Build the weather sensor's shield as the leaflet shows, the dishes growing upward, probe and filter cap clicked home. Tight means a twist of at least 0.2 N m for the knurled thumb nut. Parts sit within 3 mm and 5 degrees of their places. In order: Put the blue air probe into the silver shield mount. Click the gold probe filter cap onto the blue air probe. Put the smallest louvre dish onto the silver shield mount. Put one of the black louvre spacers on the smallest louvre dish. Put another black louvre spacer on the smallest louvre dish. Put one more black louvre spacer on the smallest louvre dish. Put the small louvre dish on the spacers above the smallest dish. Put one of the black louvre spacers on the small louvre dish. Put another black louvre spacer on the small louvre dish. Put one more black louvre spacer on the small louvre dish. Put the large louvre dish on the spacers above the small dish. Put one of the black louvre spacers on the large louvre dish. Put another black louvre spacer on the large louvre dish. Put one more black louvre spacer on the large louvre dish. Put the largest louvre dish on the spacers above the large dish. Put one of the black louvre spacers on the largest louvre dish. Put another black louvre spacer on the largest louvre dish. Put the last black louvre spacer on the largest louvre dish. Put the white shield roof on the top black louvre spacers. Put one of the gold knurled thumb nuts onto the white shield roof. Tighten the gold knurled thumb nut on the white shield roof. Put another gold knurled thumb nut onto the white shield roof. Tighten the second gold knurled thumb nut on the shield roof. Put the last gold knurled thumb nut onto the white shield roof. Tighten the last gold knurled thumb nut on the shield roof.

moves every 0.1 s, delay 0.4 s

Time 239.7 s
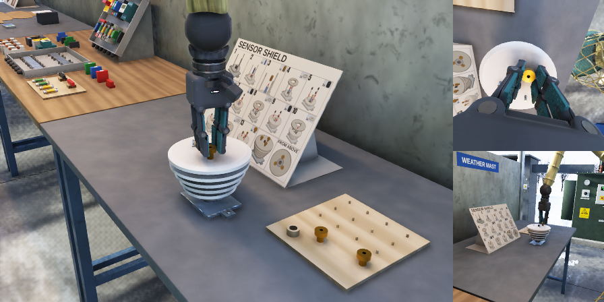C526 R491598463500600499411500454023e480428419

R500500500500466500481e518510480
R499499501500483500500
R499500500500499500500
R499500500500515500500
R499500500500529500500e486493515
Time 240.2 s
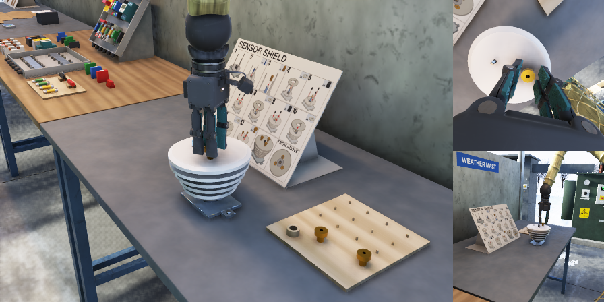C526 R491598463501600499469500405027e490433407

R499500500500544500500
R499500500500553500500e475489528
R499500500499540500500
R499499500499523500500
R499499500500515500500
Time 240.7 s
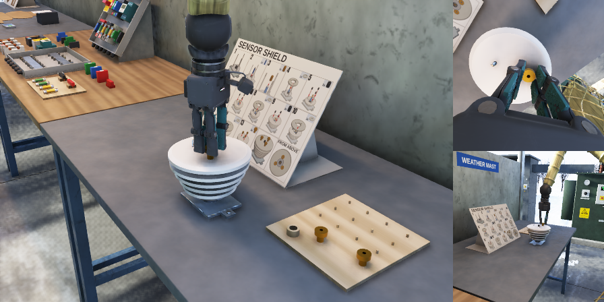C526 R491598463500600500438500421022e486431412

R499499500500513500500
R499499500500514500500
R499499500500500500500
R499499500500494500500
hold
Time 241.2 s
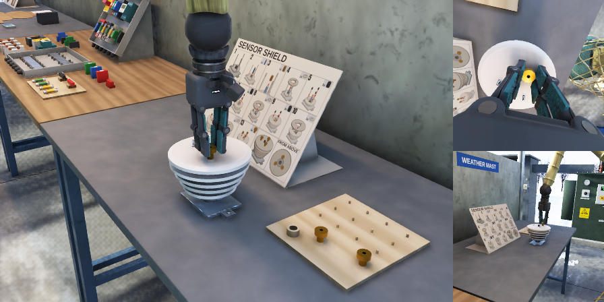C526 R491598463500600499410500457023e480428419

hold
hold
R499499500500511500500
R499499500500521500500e483495518
R499499500500517500500
hold
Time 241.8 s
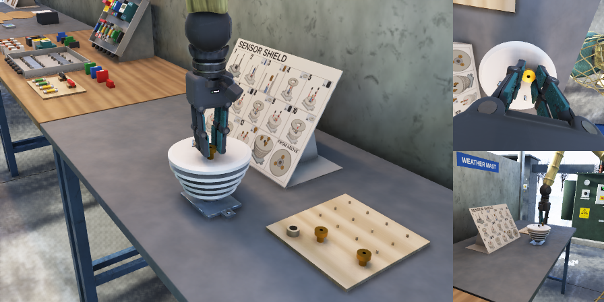C526 R491598463500600499409500458022e479428420

hold
R500500499
hold
hold
hold
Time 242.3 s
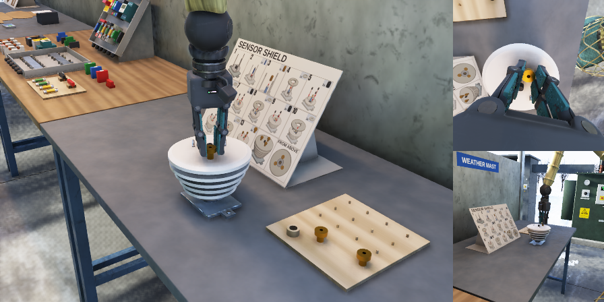C526 R490598463500600499403500477022e475427425

R500500500500500500500
hold
hold
hold
R500500500500500500512
hold
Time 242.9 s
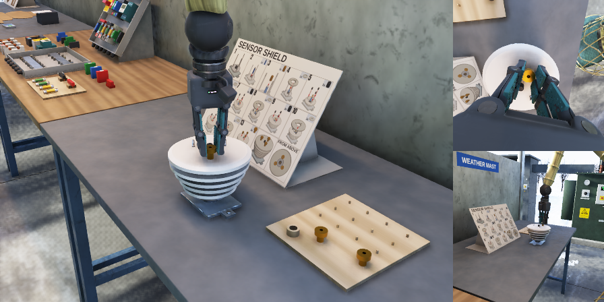C526 R491598463500600500402500478022e475427424

hold
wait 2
R499496500
R499490500
R501486498500496499500
R505486496500491499503
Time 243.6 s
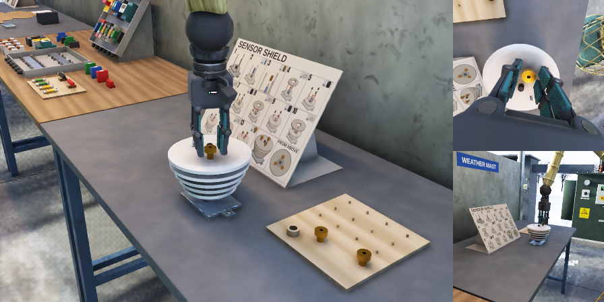C526 R491598463500600500402500478034e475427424

R511490492500484500503
R518496487500476501500
R524503483500469500500e531510463
R527507482500465500500
R528509481499463500500
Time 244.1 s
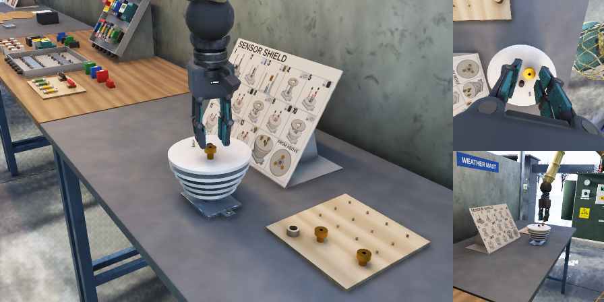C526 R493592461501600500406501465037e476423417

R528510481500462500500e533522459
R528511481500461499500e532524456
R528511480500461499500
R528511480500462500500
R528511481500462500500e523528457
